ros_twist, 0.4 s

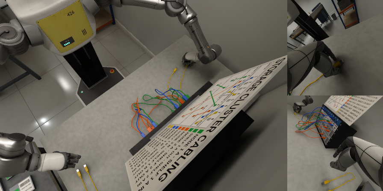R 621 -347 193, 13 21 -97, 66 71 25, 8, tips 16 34 134, 17 68 135, 7 47 80, -11 43 71. L 551 544 16, 0 0 -100, 91 42 0, 17, tips 15 -28 134, 16 -75 135, 7 -47 79, -11 -43 71. Base. Camera 829 -98 941, -29 24 -93, 65 76 -1

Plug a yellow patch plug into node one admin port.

right_twist: {linear: {x: 0.000, y: 0.000, z: 0.000}, angular: {x: 0.00, y: 0.00, z: 0.00}}
right_gripper: {position: 0.008}
right_thumb: {thumb_x: 0.000, thumb_y: 0.000, thumb_z: 0.000}
right_index: {index_x: 0.000, index_y: 0.000, index_z: 0.000}
right_middle: {middle_x: 0.000, middle_y: 0.000, middle_z: 0.000}
right_ring: {ring_x: 0.000, ring_y: 0.000, ring_z: 0.000}
left_twist: {linear: {x: 0.001, y: 0.001, z: 0.023}, angular: {x: 0.00, y: 0.00, z: 0.00}}
left_gripper: {position: 0.000}
left_thumb: {thumb_x: 0.003, thumb_y: -0.043, thumb_z: -0.013}
left_index: {index_x: 0.006, index_y: 0.042, index_z: -0.012}
left_middle: {middle_x: 0.000, middle_y: 0.001, middle_z: -0.012}
left_ring: {ring_x: 0.000, ring_y: -0.002, ring_z: -0.014}
cmd_vel: {linear: {x: 0.000, y: 0.000}, angular: {z: 0.000}}
